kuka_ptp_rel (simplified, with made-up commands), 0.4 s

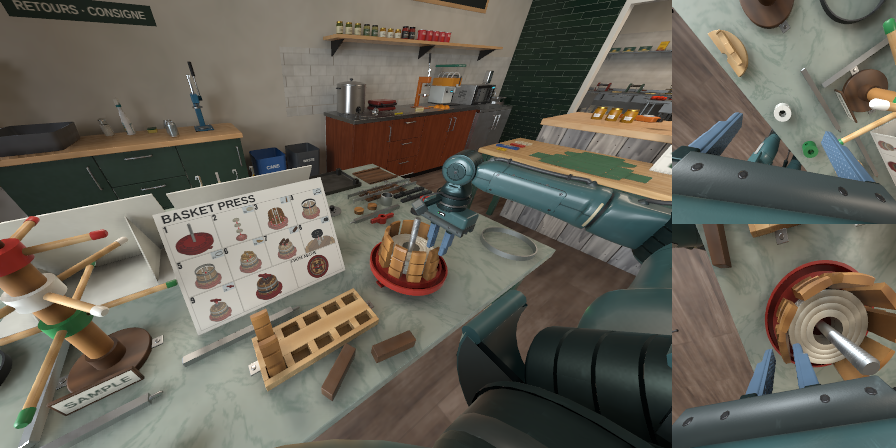R joints 131 93 -127 106 89 -94 -77, 352 -490 160, 0 -1 -100, 100 1 0, 26. L joints 135 86 -117 117 -78 105 -105, 339 399 254, 0 0 -100, 68 -74 0, 110. Torso joints 404. Base. Camera 105 -45 530, 71 -42 -57, -51 -86 0

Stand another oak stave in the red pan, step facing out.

R: PTP_REL {A1 -2.49, A2 -8.18, A3 3.67, A4 11.09, A5 6.34, A6 1.16, A7 17.86}
R: GRIP(29.6)
